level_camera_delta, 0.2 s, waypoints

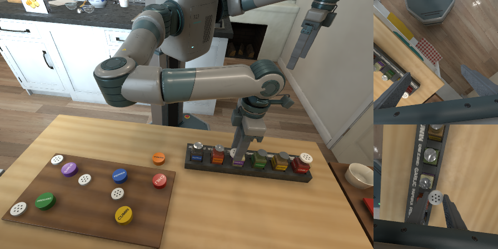R 185 463 379, 0 100 0, -4 0 -100, 37. L 424 275 668, 0 100 0, 65 0 76, 128. Base. Camera 593, 4 68 73, 100 -5 0

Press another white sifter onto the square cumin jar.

R645492517500497500463 L500500500500500500500 B500500500
